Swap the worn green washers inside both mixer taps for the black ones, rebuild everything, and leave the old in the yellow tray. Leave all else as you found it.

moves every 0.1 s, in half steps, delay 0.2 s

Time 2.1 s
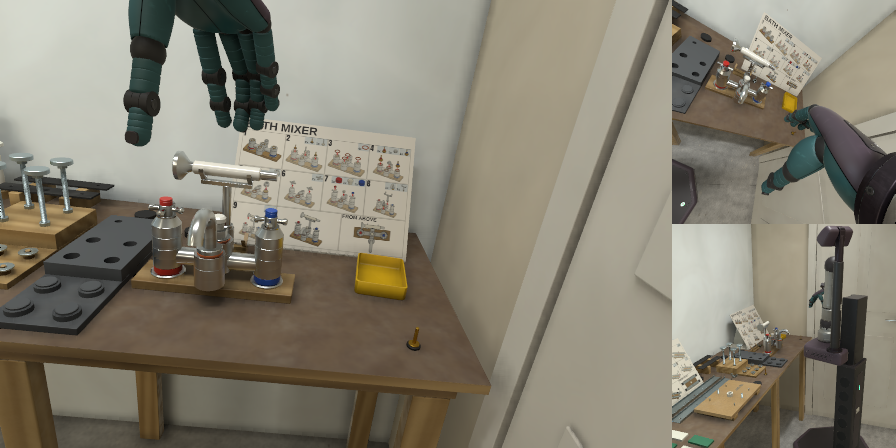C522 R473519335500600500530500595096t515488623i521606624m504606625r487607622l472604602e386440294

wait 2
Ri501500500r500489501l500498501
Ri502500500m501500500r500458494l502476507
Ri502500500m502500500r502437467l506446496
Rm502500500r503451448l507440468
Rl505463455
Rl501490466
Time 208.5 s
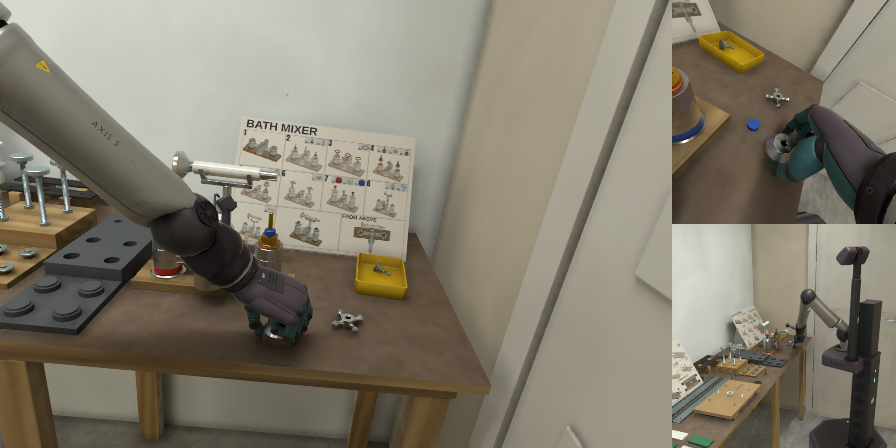C522 R491601381502597526600496507027t515516624i516574625m506544572r490540563l479539557e409490334

R495402520500490500500m500500497r500500497l500500498
R492384535500482500500m500500497r500500497l500500498
R487376548500478500500
R484376562500474500500m500500497r500501498l500501498e541442421
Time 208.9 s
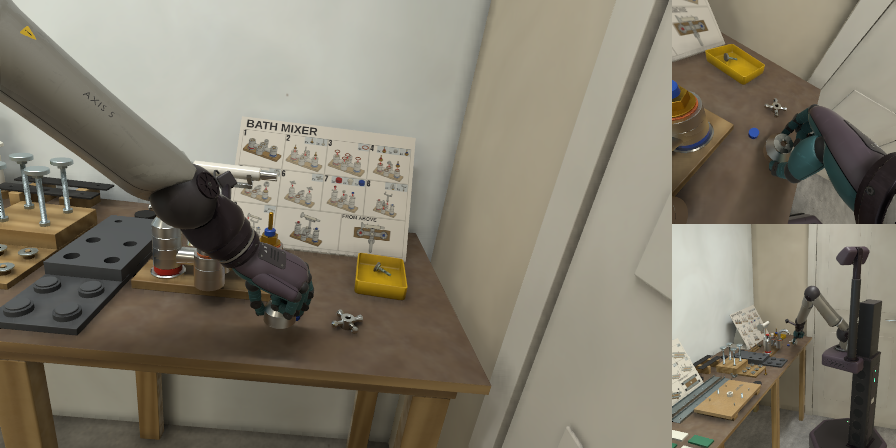C522 R491588384501597526599496511027t515516624i515574625m506544568r490540560l479539554e409482325

R481382572500474500500e544452435
R476392585500472500500m500500497r500501498
R473400594500472500500
R470410602500472500500m500501498r499501499l500501499
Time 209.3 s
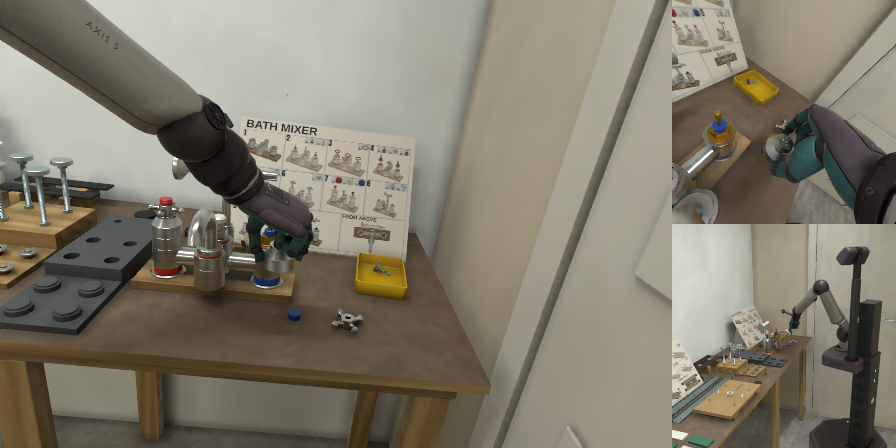C522 R487570395497597526597496525027t515516624i515574625m506544564r490541557l479540552e416474314

R469416606502474501500
R474438591502476501500
R481470565502482501500r500502499
R491506537
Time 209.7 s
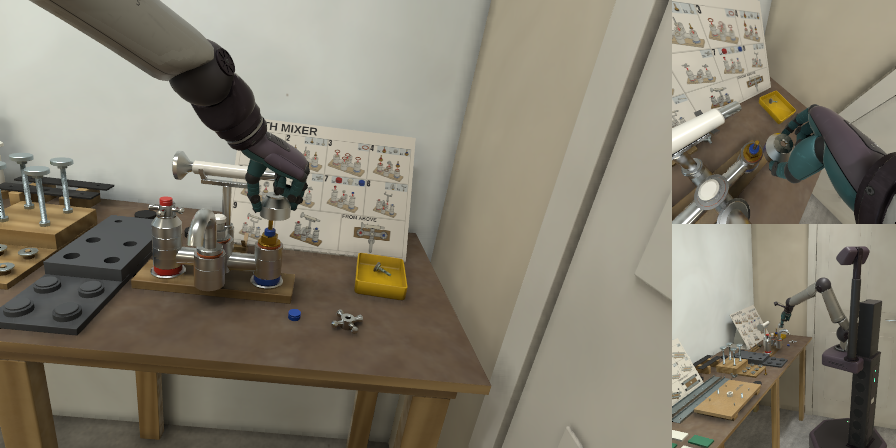C522 R483557411494597525592496538028t515516624i515574625m506545562r490541556l478541551e421473314

R496532518502494501500
R500548506
R500554500
R501546498
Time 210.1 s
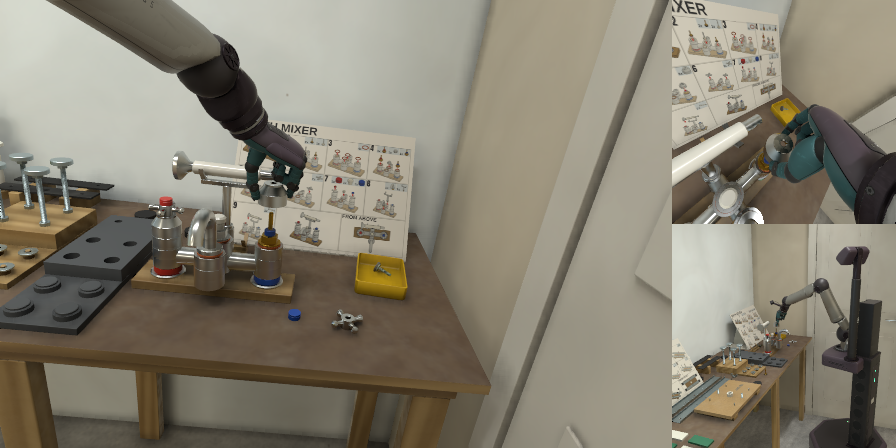C522 R481560416492597525590496543028t515516624i515574625m506545562r490543556l478541551e422475318

R501530496
hold
hold
hold
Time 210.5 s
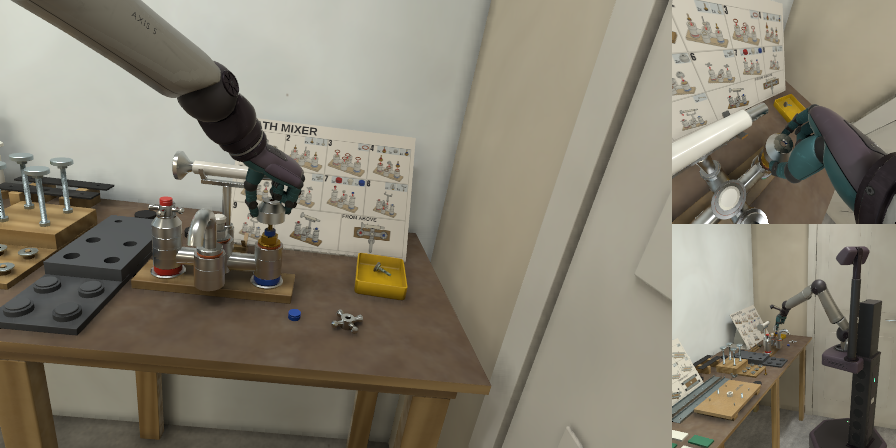C522 R481566416492596525590496543028t515516624i515574625m506545562r490543556l478541551e421476321

hold
R501502498
R501506498
R501514498
R501520496
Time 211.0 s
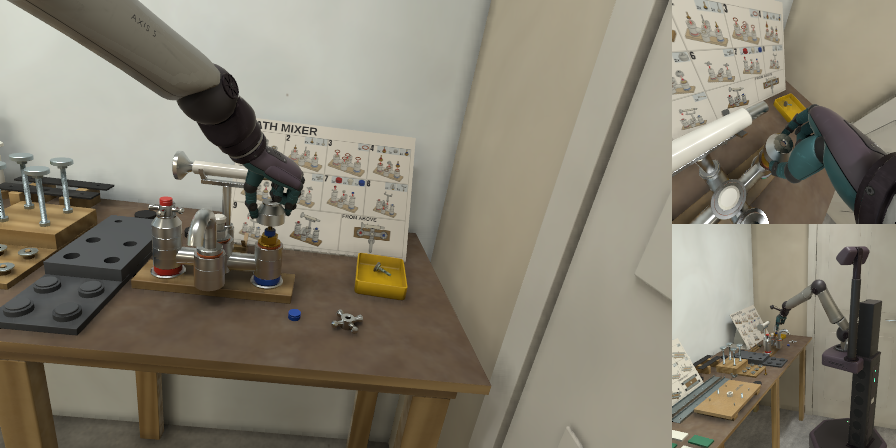C522 R481566416492596525590496543028t515516624i515574625m506545562r490543556l478541551e421477321

R501524496
R501526496
R501528498
R501530498
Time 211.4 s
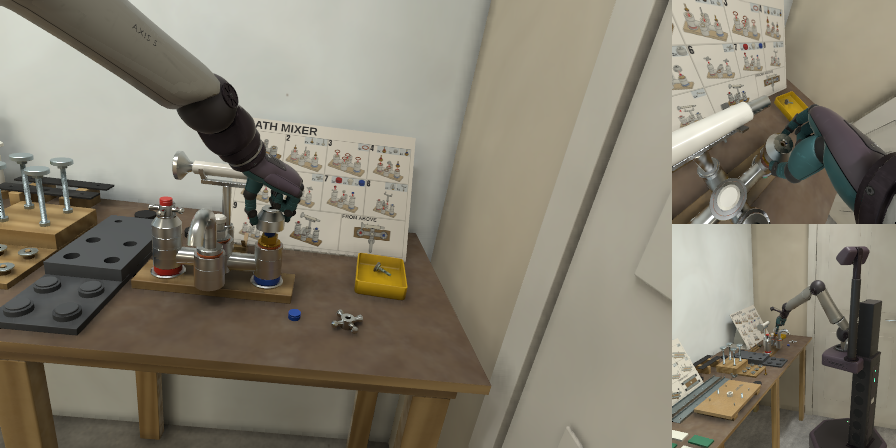C522 R481570416492596525590496543028t515516624i515574625m506545562r490543556l478541551e421478323

R501528498
R499526497
R501520498
R501516498
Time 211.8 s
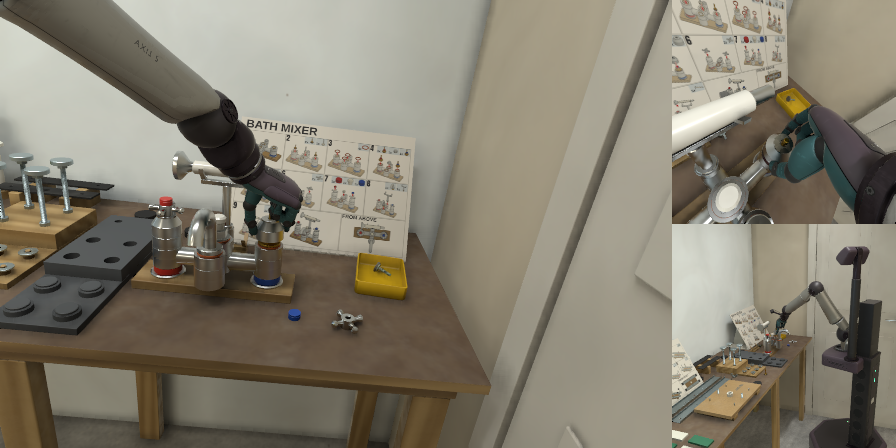C522 R481575416492596525590496543028t515516624i515574625m506545562r490543556l478541551e421479326

R501510496
hold
hold
hold
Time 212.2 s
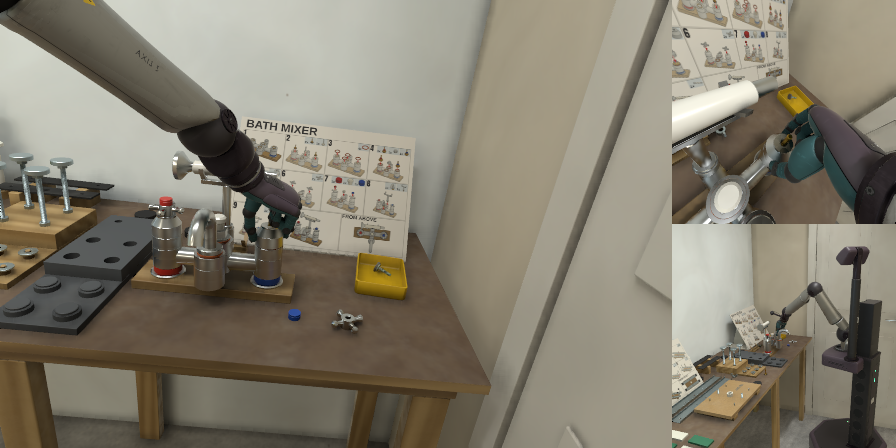C522 R481577416492596525590496543028t515516624i515574625m506545562r490543556l478541551e421480327

R501500498t500512498i501488498
Rt500504500i500496500
Rt500499500i500501500
Rt500497500i500503500
Rt500495500i500505500
Rt500491500i500510500m500499505r500498504l500500503
Rt500494500i500508500m500499506r500499504l500499503
Rt500498500m500501507r500498507l501498506
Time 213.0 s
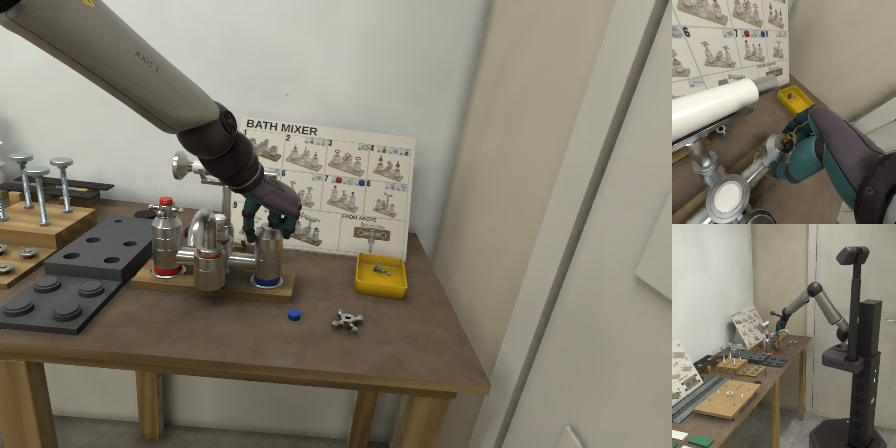C522 R481577416492596525590496543035t515512624i515579625m506545563r490543556l478541551e421480327

R501492498i500501500m500500506
R501464498m500500505r500500503l500500503
R503428497r500500502l500500502
R509398493500498500500m500500502r500500502l500500502
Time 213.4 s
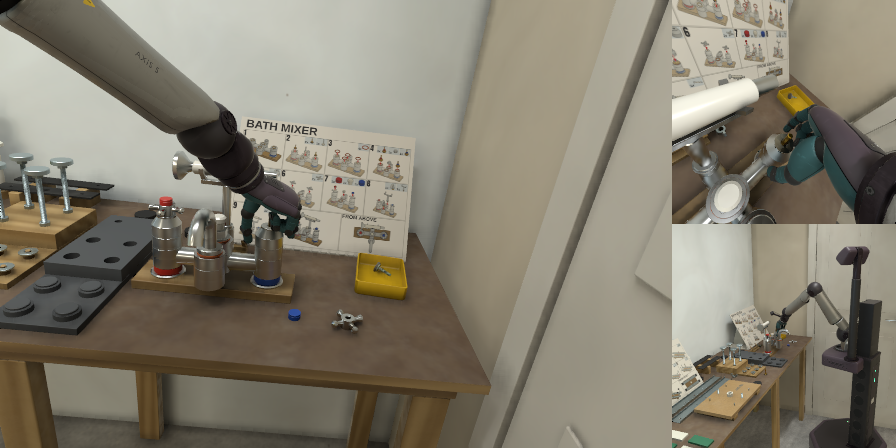C522 R481577416492596525590496543041t515508624i515586625m506544571r490541563l479539557e421480326

R522390487500492500500
R554416468500480500500r500500501
R588452450500466500500e599464442
R609490437500456500500e617474450
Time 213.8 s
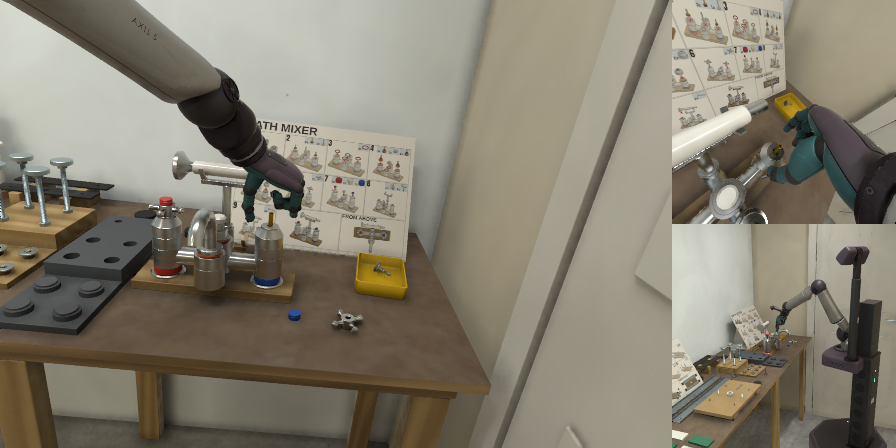C522 R482563415492596525589496545041t515508624i515586625m506544574r490541565l479539559e425474318

R616512435500452500500e622486461
R611532440500452500500e625498472
R604550441501450498500e628510480
R590576449503450499500e638522487
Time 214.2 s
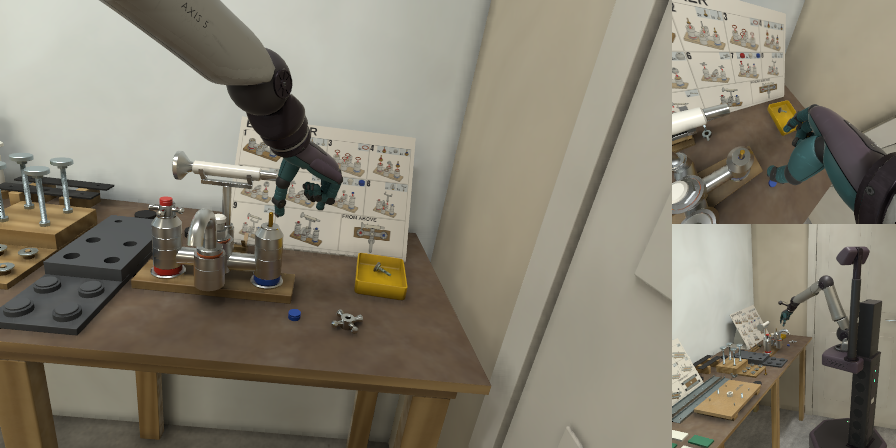C522 R498561406486597522577497563041t515508624i515586625m506544574r490541566l479539559e443471311

R577596455503448499500
R566614464503448499500
R560622468503448499500
R552618472502452501500
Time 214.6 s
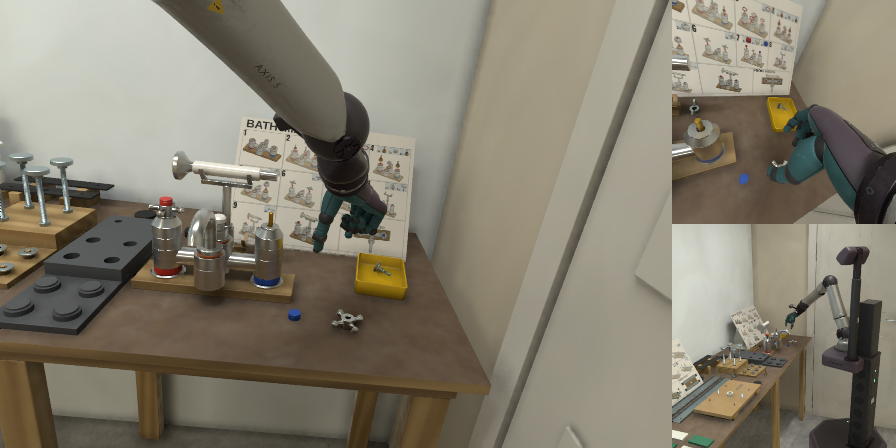C522 R511573399481597517558497582041t515508624i515586625m506544574r490541566l479539559e465475310

R543604475502458501500
R530574481502470501500
R517542489503482499500
hold
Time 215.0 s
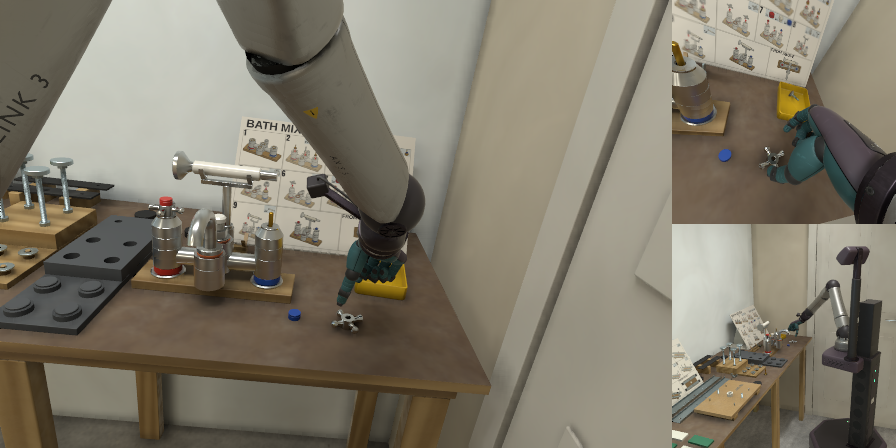C522 R519591395477597512535497594041t515508624i515586625m506544574r490541566l479539559e484486309

hold
hold
hold
hold
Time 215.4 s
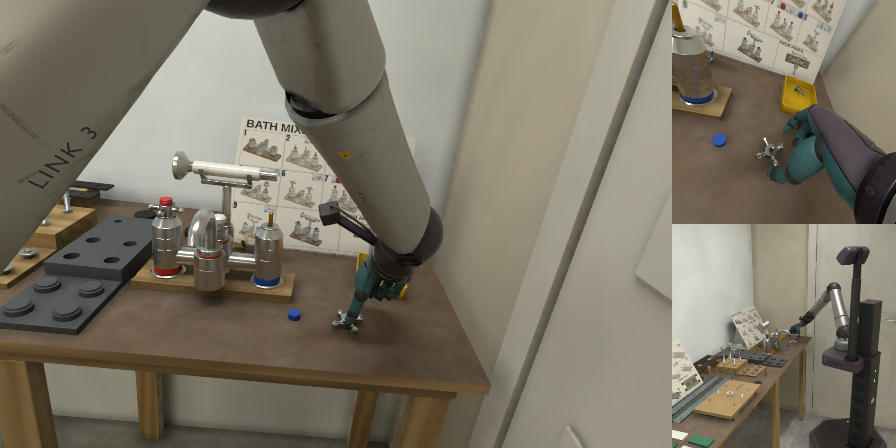C522 R521595394477597511530496595041t515508624i515586625m506544574r490541566l479539559e487488309

hold
R496500499
hold
hold
R498498499
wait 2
R493512502t500508500i500492500
R489526502t500511500i500488500
R487536502t500511500i500488500
